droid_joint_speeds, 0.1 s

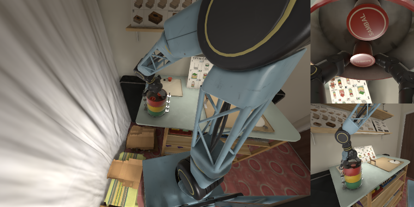R joints -17 7 3 123 -35 51 11, 575 53 167, 22 -39 -89, 86 51 -2, 42, tips 0 -33 176, 30 117 164, 0 32 178, -30 117 162. Torso joints 472. Base. Camera 18 190 697, 66 -12 -74, -18 -98 0

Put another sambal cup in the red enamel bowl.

[0.00, 0.00, 0.00, 0.00, 0.00, 0.00, 0.00, 0.70, 0.000, -0.014, 0.000, 0.000, -0.007, 0.009, 0.000, 0.012, 0.004, 0.000, 0.000, 0.000, 0.000, 0.000, 0.000, 0.00]
